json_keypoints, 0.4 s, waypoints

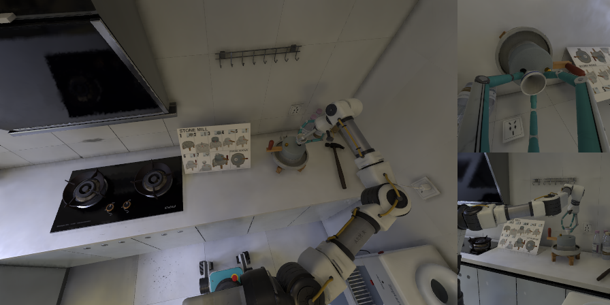R 649 -523 249, 26 27 -93, 50 79 37, 49, tips 0 -31 199, 27 15 199, -27 15 199. Base. Camera 106 -24 1025, 56 -10 -82, -18 -98 -1
{"arm": {"points": [617.6, -555.4, 360.0, 631.3, -549.9, 236.0, 665.7, -495.3, 261.6], "thumb": [0.0, -31.3, 198.9], "index": [26.9, 15.1, 198.9], "middle": [-27.2, 15.3, 199.0]}, "base": [0.0, 0.0, 0.000]}

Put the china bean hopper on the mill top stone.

{"arm": {"points": [625.7, -566.0, 347.5, 638.6, -554.6, 225.6, 672.6, -516.2, 245.1], "thumb": [0.0, -25.3, 197.7], "index": [19.6, 9.6, 197.0], "middle": [-19.1, 9.8, 197.0]}, "base": [-0.1, -0.1, 0.000]}
